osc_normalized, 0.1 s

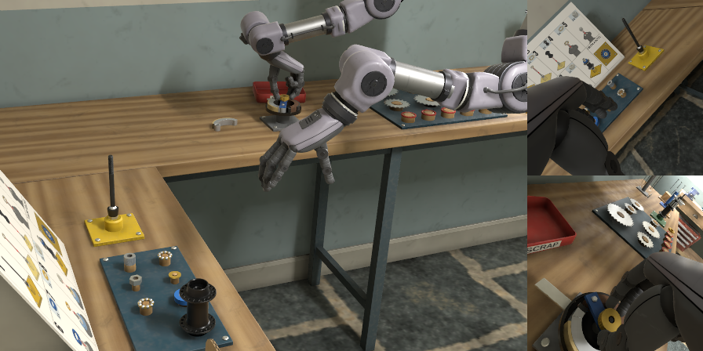R 497 -298 866, 0 0 -100, -93 -38 0, 26, tips 15 26 124, 22 67 125, 5 66 125, -11 40 66, -27 38 59. L 593 425 960, 0 0 -100, -100 0 0, 96, tips 15 12 123, 26 -105 124, 5 -106 125, -16 -106 122, -40 -102 103. Base. Camera 836 1590 1524, -14 -89 -43, -99 13 5

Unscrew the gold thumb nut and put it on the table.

[0.003, -0.001, 0.000, 0.000, 0.000, 0.034, 0.60, 0.000, 0.000, 0.000, 0.000, -0.011, 0.000, 0.000, -0.006, 0.000, 0.000, 0.000, 0.000, 0.000, 0.000, 0.000, 0.000, 0.000, 0.000, 0.000, 0.000, 0.000, -1.00, 0.000, 0.000, 0.000, 0.000, 0.000, 0.000, 0.000, 0.000, 0.000, 0.000, 0.000, 0.000, 0.000, 0.000, 0.000, 0.000, 0.000, 0.000]
